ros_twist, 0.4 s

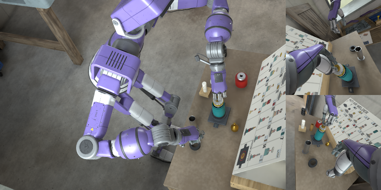R 382 -293 183, 1 0 -100, 71 71 0, 58, tips 15 10 124, 24 84 126, 6 83 125, -10 40 66. L 431 -50 178, 0 -2 -100, -36 93 -2, 6, tips 15 -36 125, 24 -58 125, 6 -57 125, -10 -41 66. Base. Camera 709 -817 1527, -38 42 -82, 91 35 -23

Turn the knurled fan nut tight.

right_twist: {linear: {x: 0.000, y: 0.000, z: 0.000}, angular: {x: 0.00, y: 0.00, z: 0.00}}
right_gripper: {position: 0.058}
right_thumb: {thumb_x: 0.000, thumb_y: 0.000, thumb_z: 0.000}
right_index: {index_x: 0.000, index_y: 0.000, index_z: 0.000}
right_middle: {middle_x: 0.000, middle_y: 0.000, middle_z: 0.000}
right_ring: {ring_x: 0.000, ring_y: 0.000, ring_z: 0.000}
left_twist: {linear: {x: 0.001, y: -0.003, z: -0.003}, angular: {x: 0.01, y: -0.02, z: 1.82}}
left_gripper: {position: 0.007}
left_thumb: {thumb_x: 0.000, thumb_y: 0.000, thumb_z: 0.000}
left_index: {index_x: 0.000, index_y: 0.000, index_z: 0.000}
left_middle: {middle_x: 0.000, middle_y: 0.000, middle_z: 0.000}
left_ring: {ring_x: 0.000, ring_y: 0.000, ring_z: 0.000}
cmd_vel: {linear: {x: 0.000, y: 0.000}, angular: {z: 0.000}}
